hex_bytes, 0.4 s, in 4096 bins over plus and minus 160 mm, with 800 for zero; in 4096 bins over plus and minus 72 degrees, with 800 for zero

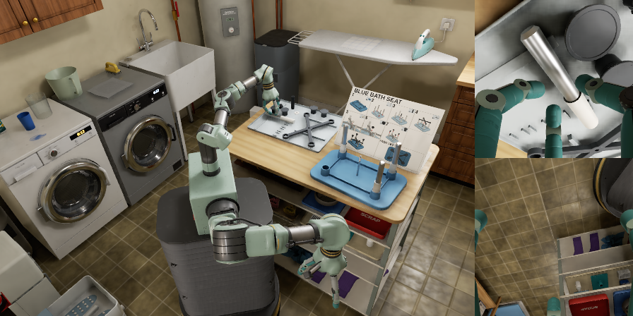R 190 989 592, 0 100 0, -13 0 99, 142, tips 0 -82 147, 71 41 147, -71 41 147. L 117 1059 1705, 16 98 -12, 61 0 79, 33, tips 0 34 147, 17 -10 146, -17 -10 147. Base. Camera 1952, -6 63 78, 100 9 0

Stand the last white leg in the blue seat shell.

8008008008008008000008008008008008008008008008008328048F2800800800C3B800800800800800800800800800800800800
